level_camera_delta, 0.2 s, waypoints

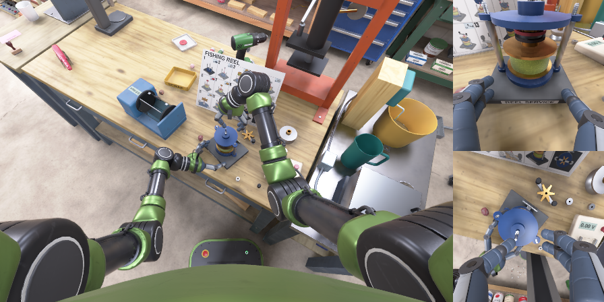R 20 704 478, 4 100 -1, 99 -4 -12, 41, tips 0 -30 145, 12 28 146, -12 29 146. L -53 868 436, 67 45 59, 63 7 -78, 110, tips 0 63 146, 12 -63 147, -12 -64 147. Base. Camera 1802, 0 89 46, 100 0 0

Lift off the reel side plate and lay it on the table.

R475526502500500501500t500501500i500500500m500499500 L500511497499500503501t500500500i500500500m500501501 B500500500
